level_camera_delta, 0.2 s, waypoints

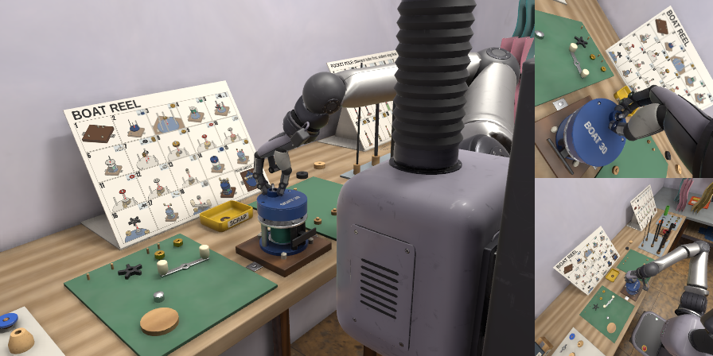R -5 311 778, 0 100 -1, -85 1 52, 15, tips 13 26 104, 20 54 105, 5 53 105, -8 36 47. Base. Camera 429, -2 35 94, 100 5 0

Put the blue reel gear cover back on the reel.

R500500501499501499486t500514495i498493498m500494498r500500500 B500500500
